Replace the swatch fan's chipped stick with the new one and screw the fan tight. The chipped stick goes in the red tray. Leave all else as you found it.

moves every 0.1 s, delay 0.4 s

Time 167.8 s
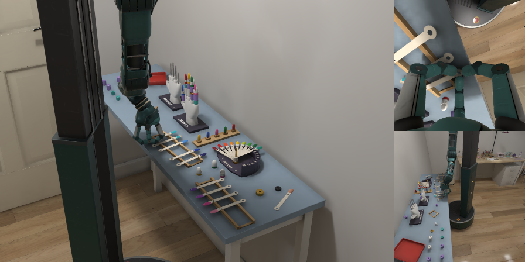C530 R451768692502600501408501539012t500486637i512507636m487508637e448675644

Rt500501499i499499499m502499499
Rt500502499
Rt500505500i498499500m504498500
Rt500501500i499499500m501499500
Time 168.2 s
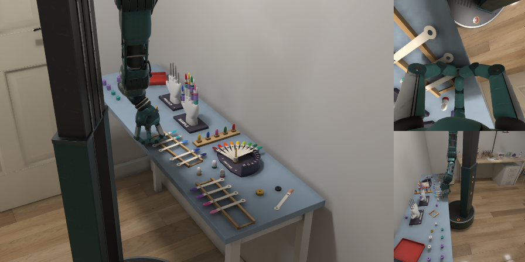C530 R451768692502600501408501539009t500485636i507504636m487508636e448675644

Rm501499499
hold
hold
hold
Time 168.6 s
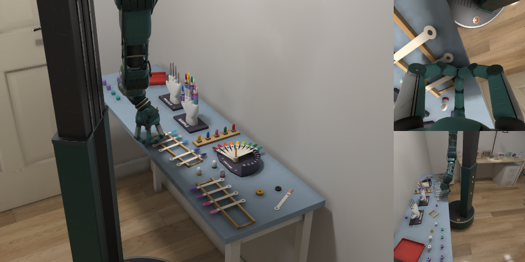C530 R451768692502600501408501539007t500486637i506503636m487508637e448675644

hold
R500499500
hold
Rt500499500m499500500
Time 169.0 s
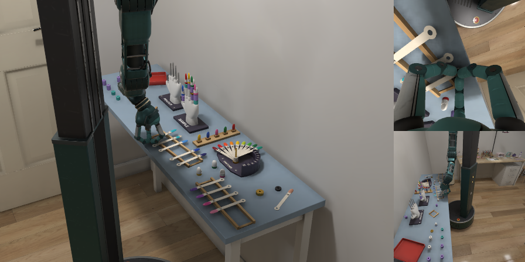C530 R451768692502600501408501539007t500486637i505503636m487507637e448675644

Rt500498500i501501500m499501500
Rt500497500i502501500m498501500
Rt500496500i506503500m496502500
Ri510506501
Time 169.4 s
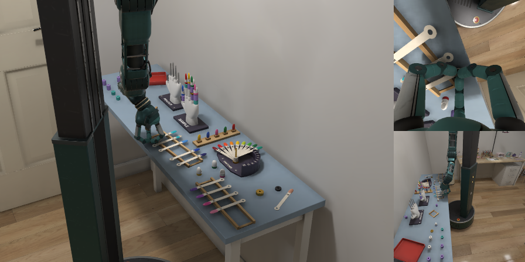C530 R451767692502600501408501539007t500486637i505503636m487507637e448676644

Rt500499500m499501500
hold
Ri503502500
hold
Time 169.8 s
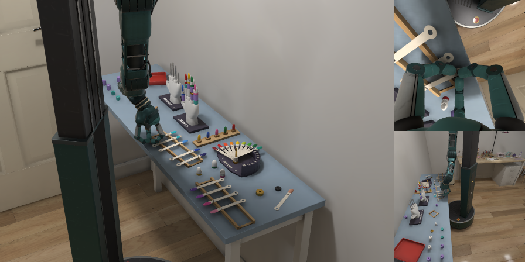C530 R451768692502600501408501539011t500483637i506504636m485508637e448676644

R501500500
R502500501
hold
hold
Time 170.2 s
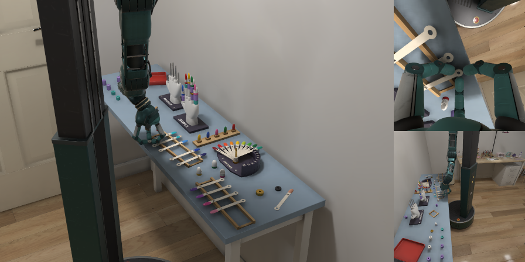C530 R451768692502600501408501539020t500482637i515509637m484509637e448676644

hold
R499499500501500499500t500506500i496498500m504497500
R499499500502500498500
Ri496498500m504497500
Rt500505500i496498500m505497500
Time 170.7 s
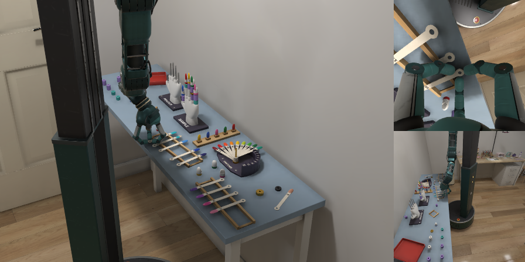C530 R451768692502600501408501539020t500482637i516509636m484509637e448675644

Rt500500499i496498500m501500499
Ri496498500
Ri496497500
Ri496497500
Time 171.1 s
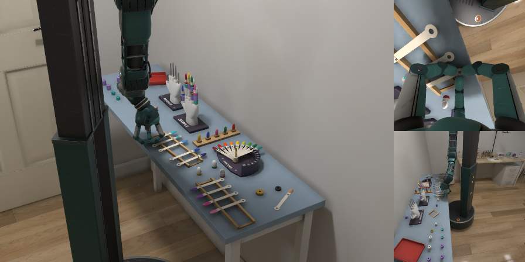C530 R451767692503600503408502539012t500486638i512507636m487508637e447676643

Ri496497500
Rt500501499i499500499m502499499
Rt500502499
hold
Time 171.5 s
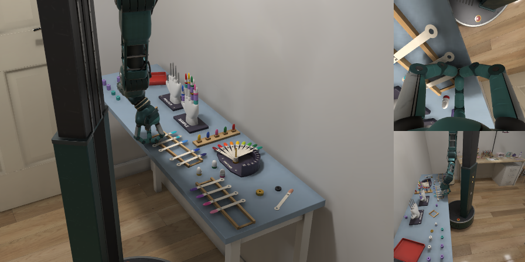C530 R451767692503600503408502539008t500486636i508504637m488507636e447676643

Rt500504501i498499501m504498501
Rt500504501
Rt500504501m504498501
Rt500505500m505497500
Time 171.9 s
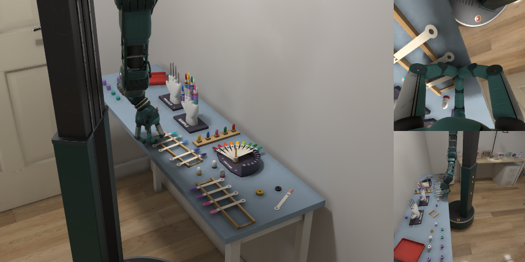C530 R451767692503600503408502539005t500488636i506503636m489506636e447676643

Rt500501499i498499498m502499499
Rt500502498i497498497m503498498
Rt500501498i498499497m501499497
Rt500497499i503502498m498501498
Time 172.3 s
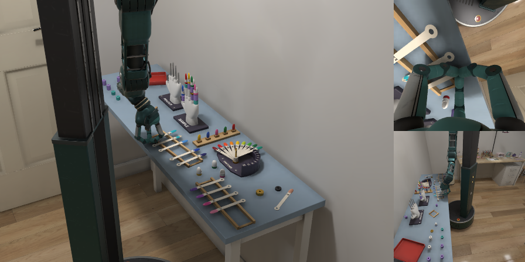C530 R451767692503600503408502539001t500491637i506503638m491505638e447676643

Rt500492499i508505499m494504499
Rt500491500i510506500m493504500
hold
Rt500497500
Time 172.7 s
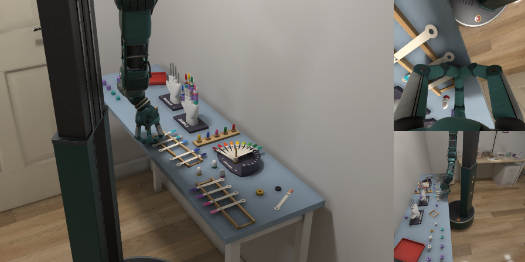C530 R451767692503600503408502539000t500491637i506503637m492505637e447676643

Rm498501500
hold
hold
hold
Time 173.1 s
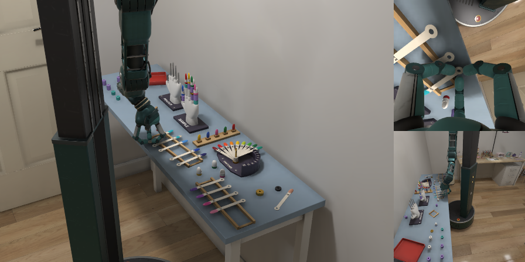C530 R451767692503600503408502539018t500482637i515509637m485508637e447676643

R500501500
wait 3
R500500499500495501500
R500500498500490500500
R501500497500487500500
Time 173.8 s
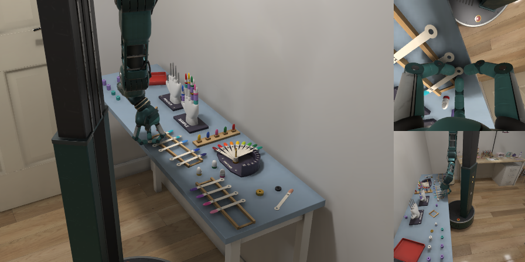C530 R451768692503600503408502539020t500482636i516509637m484509637e447676644

R501499497500488500500
R500500498500493500500
R500500500
hold
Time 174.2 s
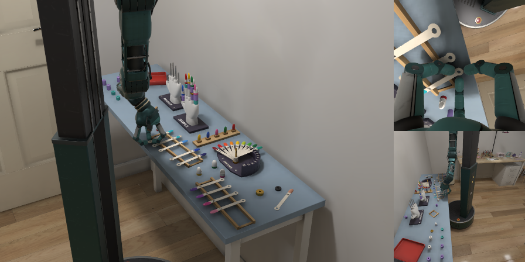C530 R451768692503600503405502530020t500482636i516509637m484509637e448677641

Rt500503500i497498500m503499500
Rt500505500i495497500m504497500
Rt500505500
Rt500504500i495497499m505497500
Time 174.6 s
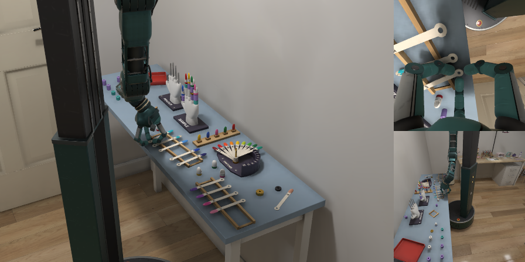C530 R451768691502600503402502521020t500482636i516509637m484509637e448678638

Rt500499500i495497499m501500499
Rt500500499i499499499m501499499
Rt500501499m502499498
Rt500502499
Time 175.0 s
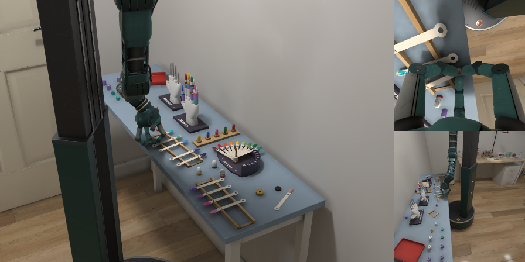C530 R451768691502600503402502522012t500486637i512507637m487508637e448678638

hold
Ri499499499
hold
R500499500
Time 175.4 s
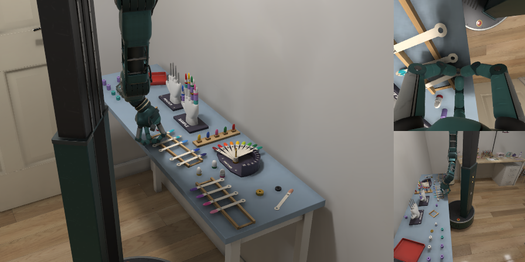C530 R451768691502600503402502522011t500485637i510506637m487507637e448678638

R500493500
R500485500
R500473500
R504465498
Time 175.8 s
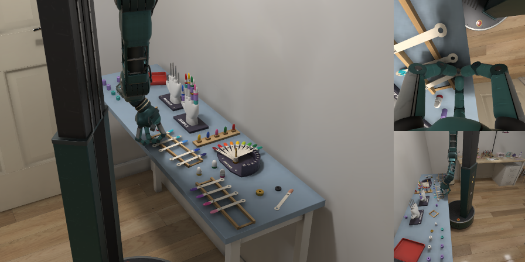C530 R451768691502600503402502522011t500485637i511506636m487507637e448678638

R519466491500502500500
R536473484499505500500
R550484479499508500500
R558495476499509501500
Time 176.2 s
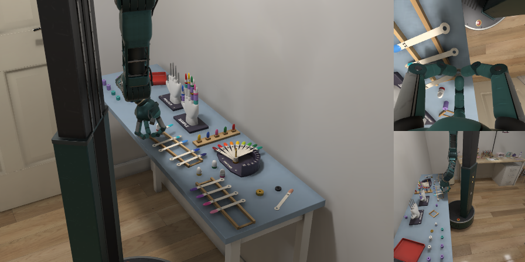C530 R451759691502600503402502522011t500485637i511506636m487507637e449679634

R560500475500509500500
R560500474500509500500
R559500474499509500500
R560501475499509499500
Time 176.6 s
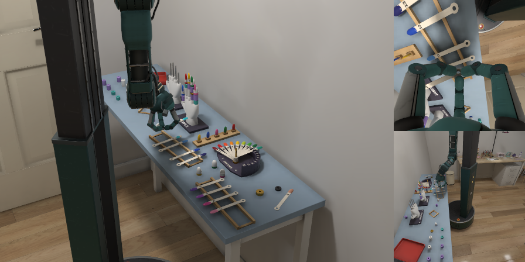C530 R468749685502600502405501530011t500485637i511506636m487507637e455682625

R560501475499509499500
R560500475499509500500
R560500475500509500500
R558501476500509499500
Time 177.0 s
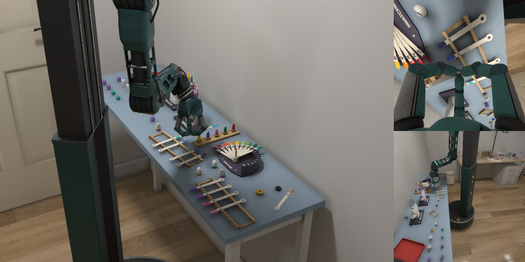C530 R494749674500600501409500542011t500485637i511506636m487507637e459683618

R549503480499507499500
R536504486499505499500
R519503492
R506501498
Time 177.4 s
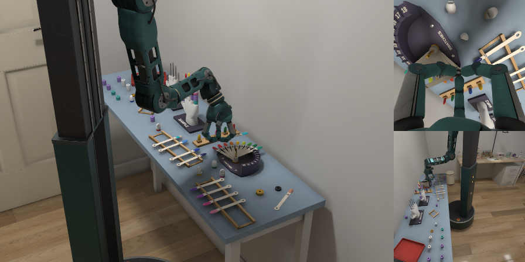C530 R520749664499600501416499554011t500485637i511506636m487507637e464682621

hold
hold
R499503500500502500500
R498505500500504500500
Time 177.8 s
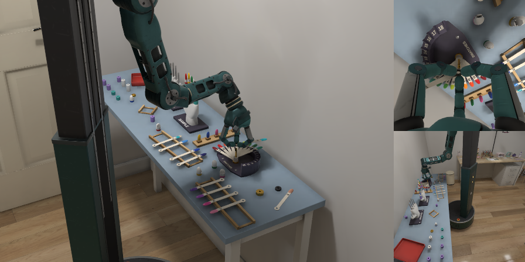C530 R533751658499600500419499559011t500485637i511506636m487507637e471681624

R499506500
R500506500
R500506500
R500507500
